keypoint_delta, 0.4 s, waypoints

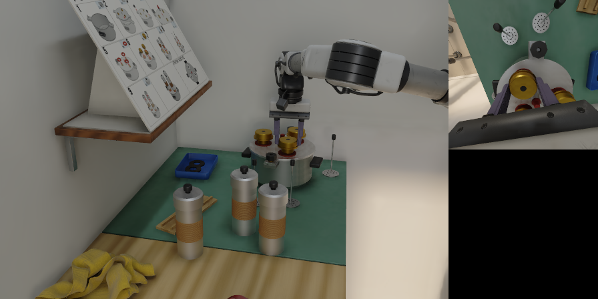R 180 485 1240, -1 100 1, -99 -1 17, 52. Base. Camera 633, 0 38 92, 100 1 0

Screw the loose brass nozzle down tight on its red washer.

R500500500476500471524500528 B500500500
